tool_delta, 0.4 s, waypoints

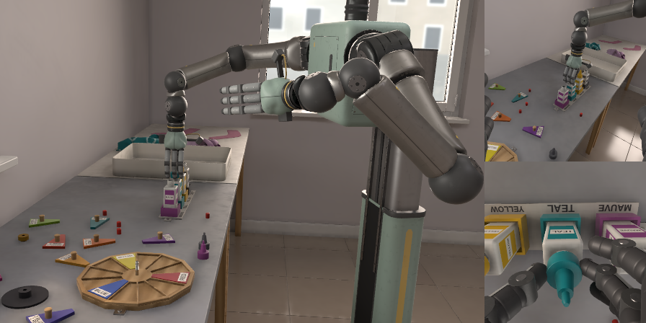R -218 449 1718, 0 100 0, 1 0 -100, 26, tips 0 -24 145, 23 29 146, 0 20 151, -23 29 147. L 33 123 1157, -50 16 85, 86 -4 51, 126, tips 0 76 145, 23 -74 147, 0 -74 147, -23 -74 147. Base. Camera 585, 1 23 97, 100 -4 0

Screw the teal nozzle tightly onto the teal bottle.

R496500502500499603485t500513496i500500500m500482494r500500500 L500500500500500500500 B500500500
